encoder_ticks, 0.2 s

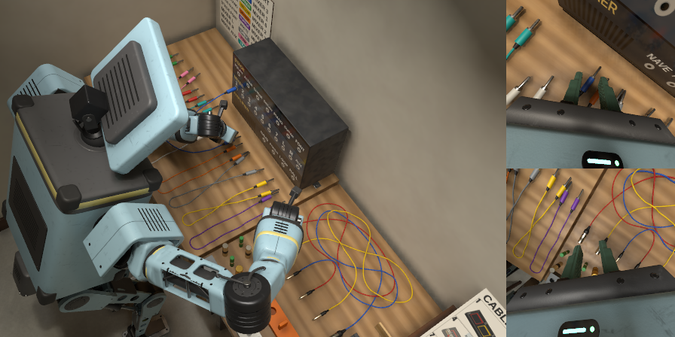R joints -23 119 31 118 101 -43 -1, 474 -306 175, 26 27 -93, 70 -71 -1, 30. L joints 57 11 -45 100 -2 -103 64, 556 131 63, 52 25 -81, 42 -91 -1, 29. Torso joints 436. Base. Camera -11 -792 1519, 32 43 -84, 84 -53 5
1791,3401,2400,3389,3201,1561,2032,30,2694,2175,1539,3187,2025,874,2781,29,436,0,0,2048

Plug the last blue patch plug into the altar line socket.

1793,3400,2400,3389,3201,1560,2031,30,2684,2176,1535,3157,2018,910,2791,29,436,0,0,2048
